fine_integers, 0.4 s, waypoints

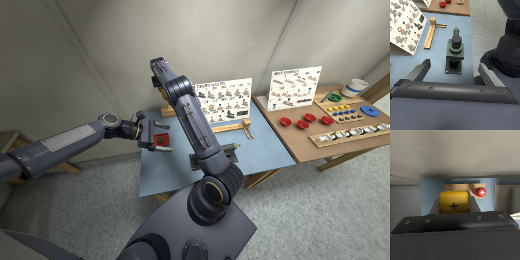R 730 -373 1054, 37 -17 -91, -43 -90 0, 42. L 348 -164 1109, -40 -71 -58, -87 49 0, 110. Base. Head -41 53. Camera 31 -49 1589, 45 -39 -80, -65 -76 0
72969,-37270,105375,29168,-6545,6249,4183,34760,-16432,110893,11402,-19425,5903,10967,0,0,0,-7070,9252

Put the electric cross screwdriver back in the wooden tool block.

74507,-37638,104614,28767,-7428,6246,3184,34726,-16450,110889,11382,-19427,5911,10967,4,0,-2,-7066,9251
